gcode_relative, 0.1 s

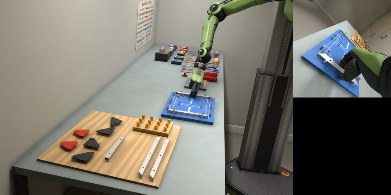R 240 -553 35, -1 -20 -98, 99 -13 1, 19, tips 14 30 125, 23 65 126, 6 65 126, -10 43 56. Base. Camera 1797 -695 592, -93 -6 -36, -10 99 7

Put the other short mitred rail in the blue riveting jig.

G91 G1 X0.0 Y-0.5 Z4.4 A0.1 B0.2 C0.0 S19.3
